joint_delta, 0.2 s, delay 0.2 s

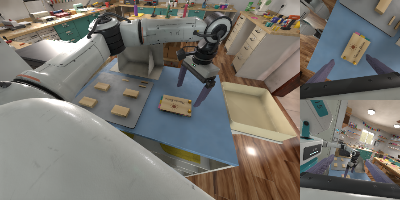R joints 56 52 -6 89 -41 90 -48, 425 -227 450, 2 100 -7, 99 0 16, 128. L joints 96 20 -89 82 -85 94 -154, 507 77 136, 0 0 -100, 58 82 0, 128. Torso joints 372. Base. Head 34 50. Camera 134 43 477, 54 36 -76, 55 -83 0

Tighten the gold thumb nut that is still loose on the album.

L500500501498503503498501 B500500500 E500500
